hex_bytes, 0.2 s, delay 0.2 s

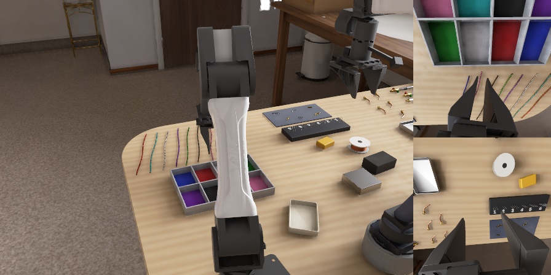R 449 447 963, -4 100 -5, -89 -6 -45, 75. L 9 525 794, -3 100 2, -99 -2 -11, 18. Camera 564, -1 52 85, 100 1 0

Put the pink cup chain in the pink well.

8008008008008008000008157FD897800808801C3E
